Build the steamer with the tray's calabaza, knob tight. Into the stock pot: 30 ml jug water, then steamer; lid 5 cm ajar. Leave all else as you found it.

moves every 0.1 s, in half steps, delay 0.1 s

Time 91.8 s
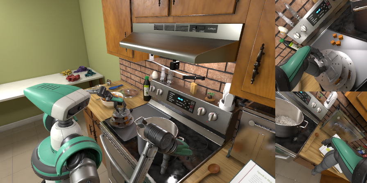C525 R530626356500600500582500557096t515488623i521606624m504606625r487607622l472604602e470643308 L460668520511599502408511463026t514473624i524431625m505434625r490457556l478458551e351636533

L498484501t500501500i500498500m500498500
L502466499500498500500t500502500i499498500m500498500
L519442498501498502500t500505500i499496500m500495500r500501504l501502502e531472506
Re500500500 L541430494499498503500i500498500m501497500r500501503l501502503e559460504
L573444491500498504500m501498500r500502506l501502506
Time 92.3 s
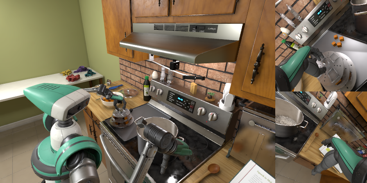C525 R530625356500600500582500557096t515488623i521606624m504606625r487607622l472604602e470642308 L462659520510599503408510462034t514477624i524427625m505429625r490458558l478459552e357631534

L596476489498496505500i500501500r500501504
L610490490498496505500m500499500l500501503
L609504488500496504500r500500502l500500502
L602518489499496503500r500500502
L596536489499496503500r500500502l501500502e591494479
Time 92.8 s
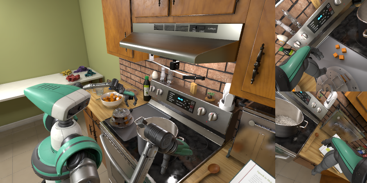C525 R530626356500600500582500557096t515488623i521606624m504606625r487607622l472604602e470643308 L487655517505600501409505459037t514479624i524428625m506428625r490459563l478461558e385626532

L582562492499496503500r500500502
L566582495499496503500
L542598496499496503500
L523600498
L509580500500498500500
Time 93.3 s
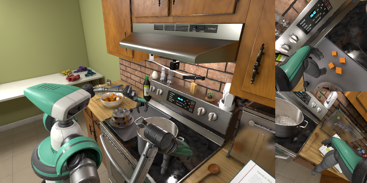C525 R530626356500600500582500557096t515488623i521606624m504606625r487607622l472604602e470643308 L504673516500600500410500456037t514479624i524428625m506427625r490459566l479461560e400631528

L500554500e503516501
L498526501
hold
hold
L500500500
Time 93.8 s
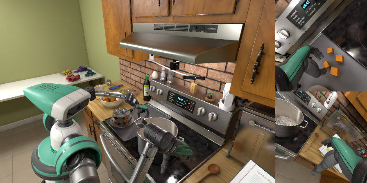C525 R530626356500600500582500557096t515488623i521606624m504606625r487607622l472604602e470643308 L505683516501600500410500456037t514479624i524428625m506427625r490459566l479461560e400634529

hold
hold
L499512503
L499526507501498502500
L499534507
L501532502
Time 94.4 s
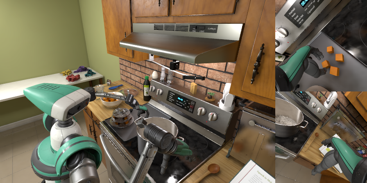C525 R530626356500600500582500557096t515488623i521606624m504606625r487607622l472604602e470643308 L505687517500600500411500455037t514479624i524428625m506427625r490459566l479461560e400635529

L500520500
hold
L498500501
hold
Lt501498500i500503500m500502500
L500502500t501496500i500505500m500505500
L500504500i500505500
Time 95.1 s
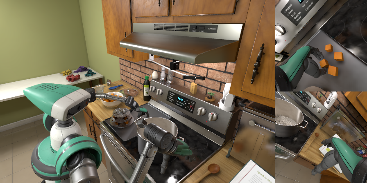C525 R530626356500600500582500557096t515488623i521606624m504606625r487607622l472604602e470643308 L505690517500600500411500455035t515478624i524429625m506429625r490459566l479461560e400637529

Lt500496500i500505500m500505500
Li500504500m500505500
Lt500497500
L500496500t500500501
L500480500t501490497i499505498m500504498r500500499l500499499
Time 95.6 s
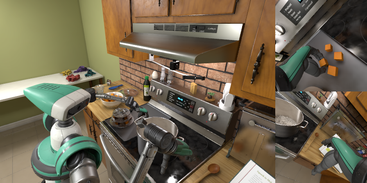C525 R530626356500600500582500557096t515488623i521606624m504606625r487607622l472604602e470643308 L505691517500600500411500455024t515474624i524435626m506435625r490459566l479461560e400637529

L498458501t502479493i499511496m500509496r500500497l500500498
L494426501500496500500t502475491i498512496m500510495l501500497e493464499
L486402498500492500500t502478493r500500497l501500497
L463396495500490500500t502478493m499511496r500500497
L437410491500490500500m499510496l500500498
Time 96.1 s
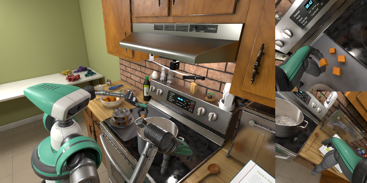C525 R530626356500600500582500557096t515488623i521606624m504606625r487607622l472604602e470643308 L503675517500600500412500452021t515472624i523436625m507436624r490459562l479461556e397629529

L412438489500490500500t502480494i499511497m499509497r500499497l500500498
L395466486498490501500t501481494i499510497l500499498e418486522
L384486486498490501500t501483495m500508497r500499497l500499498e409492517
L389496487499490503500t501484496i499509498m500507498l500499498
L411500488499492503500t501486496i499508498r500499498l500499498
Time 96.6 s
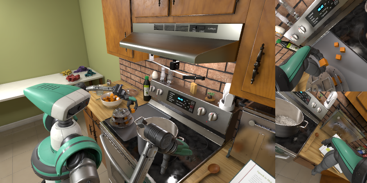C525 R530626356500600500582500557096t515488623i521606624m504606625r487607622l472604602e470643308 L478663513501600500417501444021t515472624i523437625m506436625r490459558l478460553e377626533

L439502492i499507498m500506498
L470502496501498502500t501488497r500499499l500499499
Lt501489497i499506498
Lm500505498
L500500500
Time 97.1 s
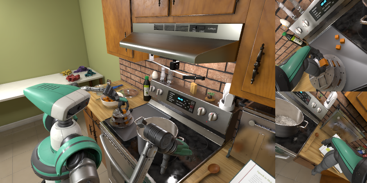C525 R530626356500600500582500557096t515488623i521606624m504606625r487607622l472604602e470643308 L468663512501600500419501441022t515473624i523437625m506436625r490457556l478458551e370627534

Lt501488497
Lt501486496i499507498m499506497
Lm499507497
L497508499498498501500
L497514499498496501500t501484496i499508498
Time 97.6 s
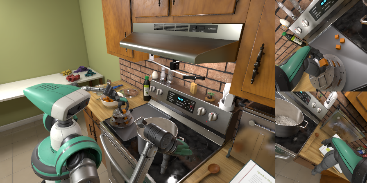C525 R530626356500600500582500557096t515488623i521606624m504606625r487607622l472604602e470643308 L467663512500600500419500441021t515473624i523437625m506436625r490457556l478458551e370627534

L497518499500496500500
L497516499m500507497
hold
Lt501486496
L500500500
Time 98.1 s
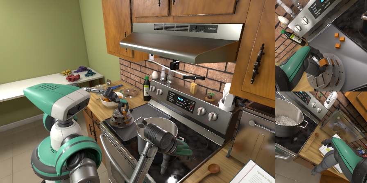C525 R530626356500600500582500557096t515488623i521606624m504606625r487607622l472604602e470643308 L467667512500600500420500440021t515473624i523437625m506436625r490457556l478458551e370629534

Lt501487497i500507498m500506498
Lt501490498i500505499m500504499
L500502500t500497499i500502499m500501499
L500504500t500501500i499499500m500500499
Li499499500m500499500
L500498500t500501500i499498500m500498500
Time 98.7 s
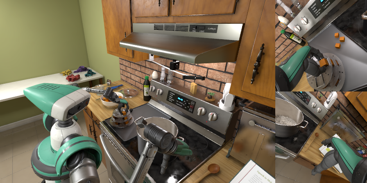C525 R530626356500600500582500557096t515488623i521606624m504606625r487607622l472604602e470643308 L467668512500600500420500440024t515474624i523436625m506435625r490457556l478458551e370629534

L500482500t500502500i500497500m500497500
L504464500t500505500i500493500m500494500r500501501l500501501
L529450500500510500500r500501504
L559448500500520500500t500502500l501502505
L589466497500526500500m500498500r500501507l501501504e566482490
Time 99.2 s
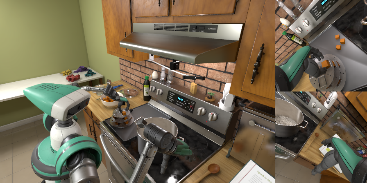C525 R530626356500600500582500557096t515488623i521606624m504606625r487607622l472604602e470643308 L469662512500600500419500442035t515478624i523429626m506429625r490458558l478459552e372627534

L607486498500528500500i501499500e577484485
L614500499500530500500r500501504l500500502
L614504499501530497500
L611512498501530497500r500500501l500500502
L607524500501530497500r500500501
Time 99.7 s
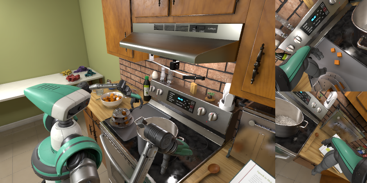C525 R530626356500600500582500557096t515488623i521606624m504606625r487607622l472604602e470643308 L498658512499600500406499466037t515479624i524427626m506427625r490460565l478461557e397625528

L600544499499530498500l500500502
L587566498498530496500
L562588501500530496500e546544481
L538598501501528497500l501500501e522546490
L516582502501518497500
